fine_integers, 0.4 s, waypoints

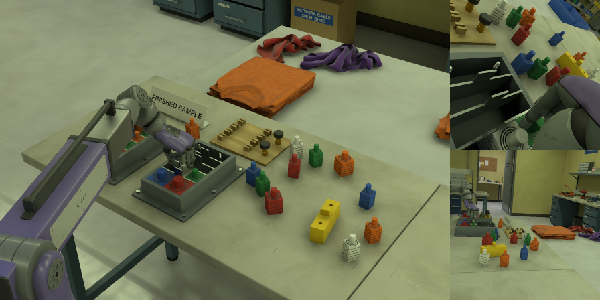R 571 371 81, 0 -2 -100, 78 -62 1, 8, tips 15 28 122, 16 68 123, 6 34 80, -8 30 73, -17 31 64. Base. Camera -2 -914 1115, 39 72 -58, 87 -50 -3
57126,37143,8069,28127,13566,-117,847,1512,2780,12179,1561,6830,12289,648,3424,7995,-847,2971,7323,-1749,3072,6399,0,0,0

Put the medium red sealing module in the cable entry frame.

57830,36169,10371,28127,13566,-114,1346,1512,2485,12179,1460,7033,12289,652,3568,8576,-895,3120,7709,-1758,3168,6882,2,23,0
